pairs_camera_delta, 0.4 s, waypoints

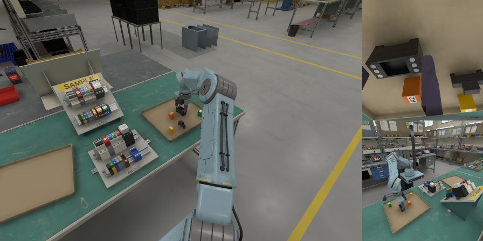R 22 -60 988, 0 75 66, 63 51 -58, 69. Base. Camera 653, 0 -75 -66

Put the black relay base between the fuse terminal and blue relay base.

position x=-2 y=+9 z=+10 grip=-18 | base forward=+0 left=+0 turn_left=+0.0
